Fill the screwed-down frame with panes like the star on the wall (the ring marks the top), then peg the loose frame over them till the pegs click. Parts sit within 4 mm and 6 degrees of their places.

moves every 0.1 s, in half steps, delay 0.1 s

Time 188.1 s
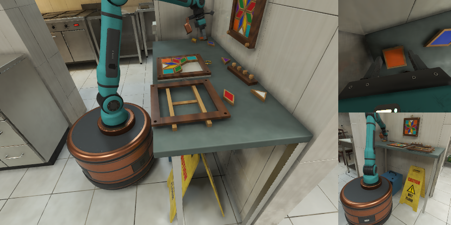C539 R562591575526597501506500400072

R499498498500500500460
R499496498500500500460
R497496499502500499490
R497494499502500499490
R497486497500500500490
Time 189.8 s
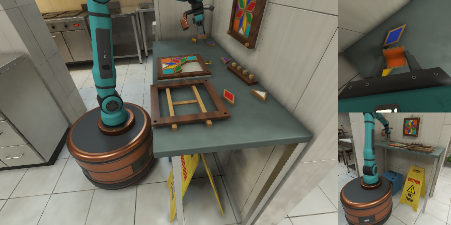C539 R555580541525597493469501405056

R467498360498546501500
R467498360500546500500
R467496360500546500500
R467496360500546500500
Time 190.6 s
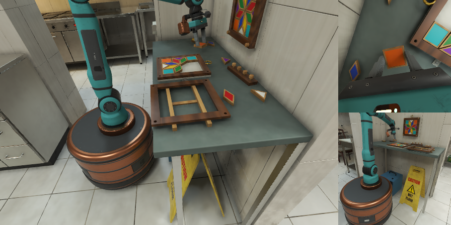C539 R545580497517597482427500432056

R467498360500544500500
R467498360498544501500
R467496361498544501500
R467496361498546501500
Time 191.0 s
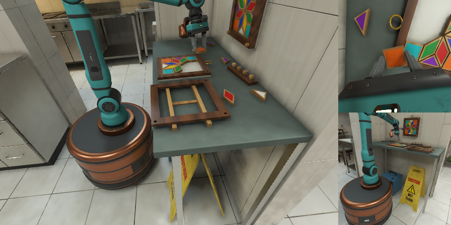C539 R540580475512597478412500452056

R467498361498546501500
R467498361498546501500
R469500365498544501500
R473506385497538499500
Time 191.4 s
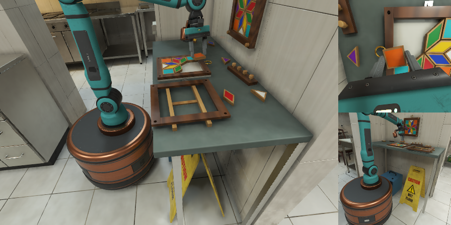C539 R535580453506597476403500476056

R480514408499530498500
R487518443
R493518471500510500500
hold
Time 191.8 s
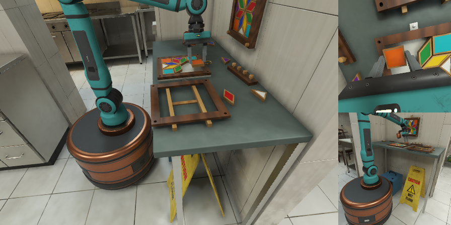C539 R531583439503597475400500491056

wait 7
R498498501
R499498503
hold
hold
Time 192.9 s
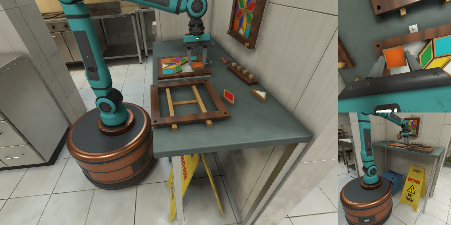C539 R531584438502597475400500493056

R497502503
R497506505500498500500
R497512505
R499514503
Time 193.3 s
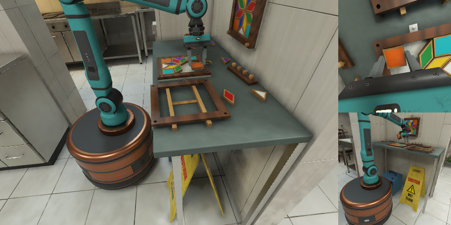C539 R531585438502597475400500492056

R500514500
R501512497
R501508497
R499506498500500500510
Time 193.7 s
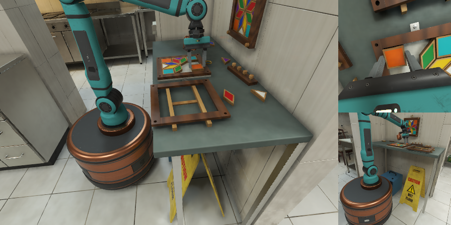C539 R532587438502597475400500492056

R498502501500500500505
hold
hold
R498496501
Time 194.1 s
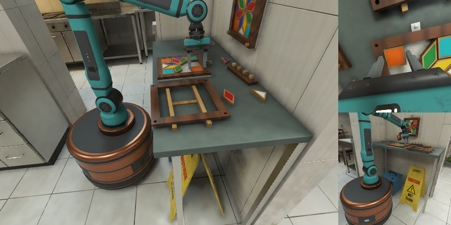C539 R532588438502597475400500492061

R499488498
R501480491500502500500
R509472470504506499500
R520470443506512500497
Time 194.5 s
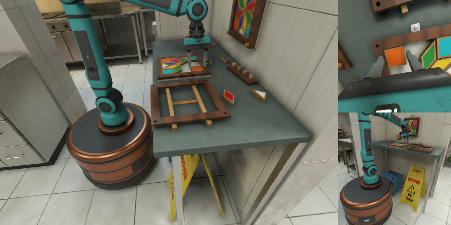C539 R532586437502597475400500493061

R533476412511518501500
R542486386515522500500
R548492370516526499500
R550496365516526499500
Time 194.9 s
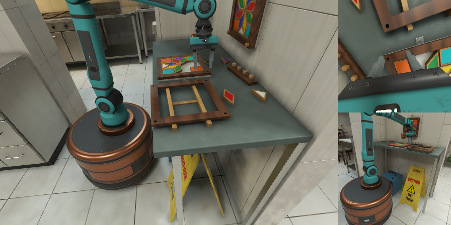C539 R538583421499598482400500503058

R550498365516528497500
R550498365516526497500
R550498363516528497500
R548498366516526497497
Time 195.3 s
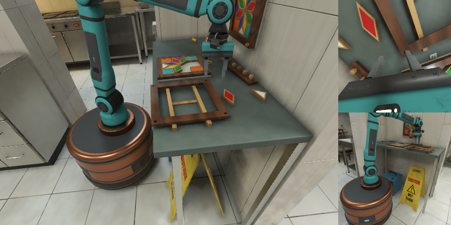C539 R547583400498600492402500518058

R542504380513524496500
R536510401511520496500
R523512434
R512512463
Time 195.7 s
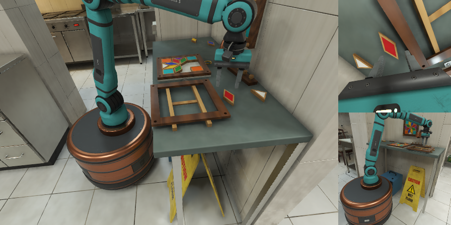C539 R553585382499600500405499530055

R504508486499502498500
hold
hold
hold
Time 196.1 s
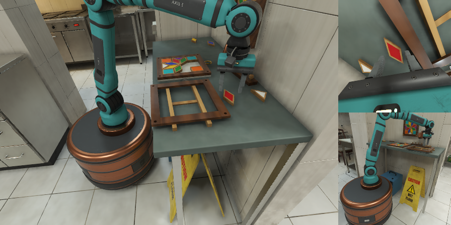C539 R554586380500600500405500531055

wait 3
R499504503
R497512503500502500500
R497520503
R496522501
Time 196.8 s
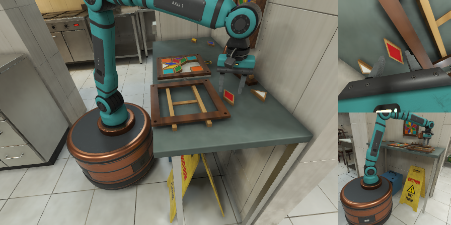C539 R554588380500600500405500532055

R498520501
R498518501
R498512501
hold
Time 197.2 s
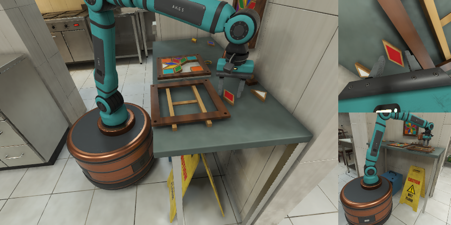C539 R554591380500600500405500532055

hold
hold
R499498503500500500460
R499498503500500500460
R499498503500500500460
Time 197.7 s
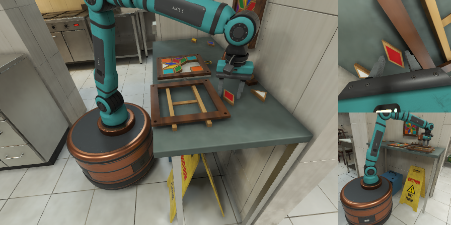C539 R554592380500600500405500532041

R499498503500500500490
R498492501500500500490
R498482501500500500490
R495464504
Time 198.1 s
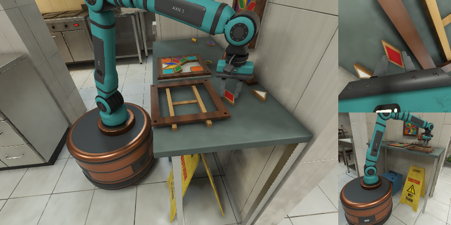C539 R554591380500600500405500532039

R492444509
R483438526500496500500
R472446551500492500500
R456464581500486500500
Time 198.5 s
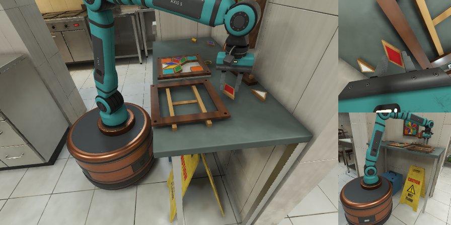C539 R552583383500600500405500530039

R444480603500482500500
R434488619500478500500
R430494624500478500500
R428496627502478499500
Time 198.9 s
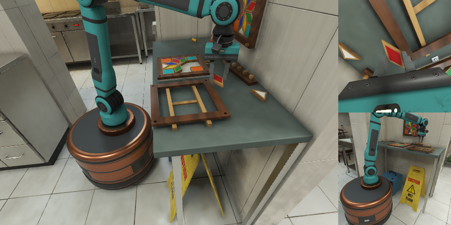C539 R543581400500600499402500520039

R430498626502478499500
R430498624502476499500
R430498626500476500500
R428498625500476500500
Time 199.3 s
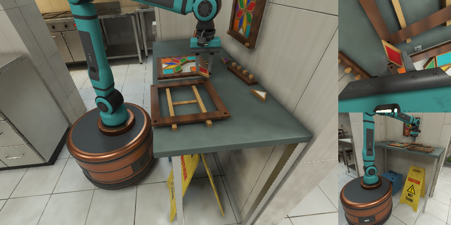C539 R532581420500600500400500507039

R428498625500478500500
R435502614503480501500
R446510596503484501500
R461516569503488501500
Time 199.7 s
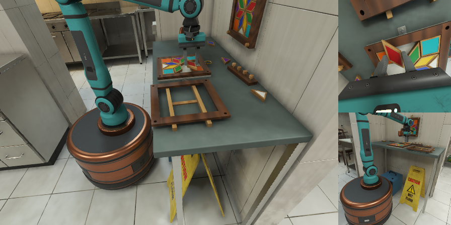C539 R522582439500600500400500495039

R477518541
R489514518
hold
hold
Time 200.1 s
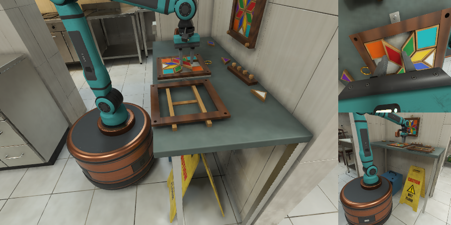C539 R519584444500600500400500493039

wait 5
R496502501
R496506501499498498500
R496512501
R496514501
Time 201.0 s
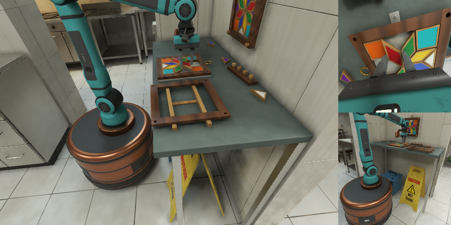C539 R519585444500600500400500492039

R498514501
R498512501
R497510499
R497506499500500500510
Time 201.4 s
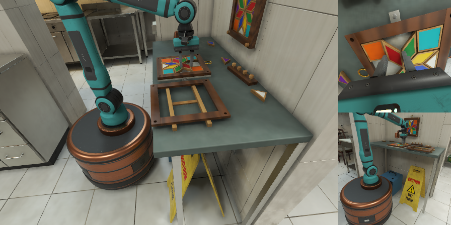C539 R519588444500600500400500492039

R498502501500500500505
R498498501
R500490500
R505480494
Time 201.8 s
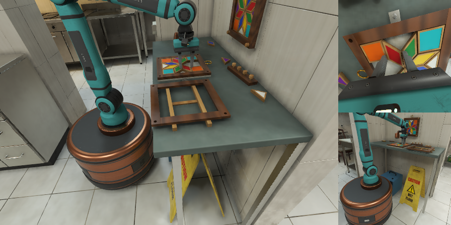C539 R519588444500600500400500492044

R523470478499500498500
R544468459501500496500
R570476434500500492500
R589486416501500489460
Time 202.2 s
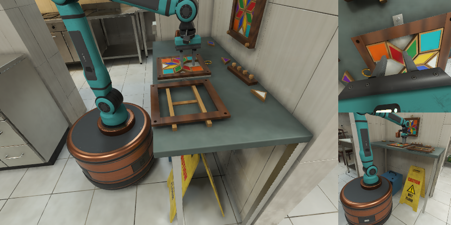C539 R523584440501600500400501492044

R602492403500500487460
R606496398500498487460
R608498397500498487500
R608498397500498487500
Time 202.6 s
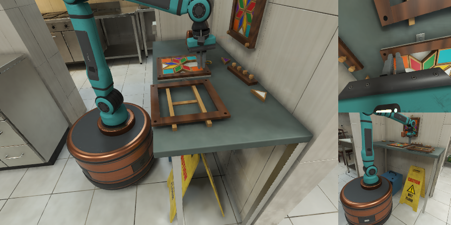C539 R539583425508600501401508491000

R608498397500500485500
R608498397500500485500
R608498397500500485500
R609498399500500485500
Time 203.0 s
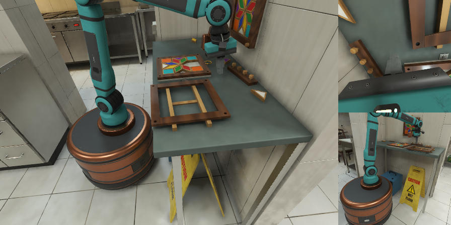C539 R557583408514599502401515491000

R609498399500500487500
R608496402500500487500
R602498405498500488500
R591502415498498488500
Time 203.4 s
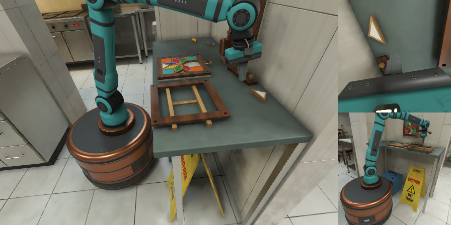C539 R574583392521598502403521491000

R568504437
R543504457500500494500
R521502481499500496500
R506498494
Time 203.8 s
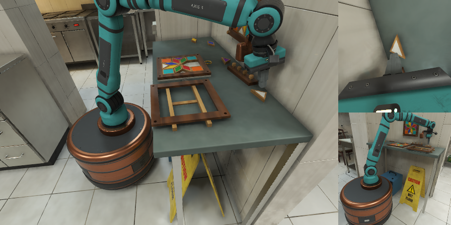C539 R585585382525597503404525491000

hold
hold
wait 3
R498508501
R498518501
